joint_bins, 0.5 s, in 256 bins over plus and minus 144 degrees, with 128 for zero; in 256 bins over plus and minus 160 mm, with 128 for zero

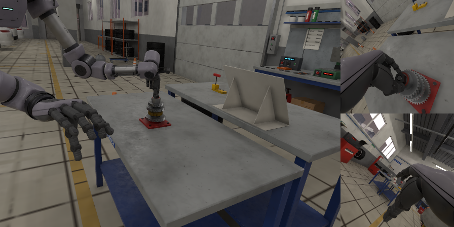R joints -8 2 120 145 36 -149, 537 -239 259, 66 -27 -70, 68 -19 71, 96, tips 15 -12 123, 26 105 124, 5 106 125, -16 106 122, -40 102 103. L joints 19 19 78 -20 -99 90, 472 518 168, 0 0 -100, 17 -99 0, 16, tips 15 -24 124, 22 -66 125, 5 -44 74, -11 -40 66, -27 -38 60. Torso joints 593. Base. Camera 768 -604 484, -17 92 -34, 98 20 7

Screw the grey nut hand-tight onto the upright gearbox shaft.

128 128 128 128 128 128 255 128 128 128 128 128 128 128 128 128 128 128 128 128 128 128 118 134 140 138 142 106 0 130 105 119 126 150 118 128 128 126 128 128 126 128 128 127 128 128 128 128
